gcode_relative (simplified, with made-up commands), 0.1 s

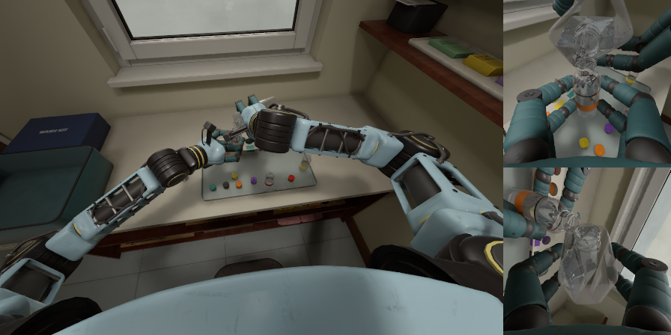R 522 -61 269, 83 10 -54, 50 29 82, 50, tips 19 -33 131, 19 33 131, -19 33 131, -19 -33 131. L 489 -13 208, 60 -71 -37, -76 -65 0, 24, tips 19 20 130, 19 -21 130, -19 -21 131, -19 20 130. Base. Head -8 56. Camera 124 -10 603, 55 -8 -83, -14 -99 0

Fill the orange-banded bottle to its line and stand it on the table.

T1 G91 G1 X0.0 Y0.0 Z0.0 A0.0 B0.0 C0.0 S35.2
T2 G91 G1 X0.0 Y0.0 Z0.0 A0.0 B0.0 C0.0 S9.2
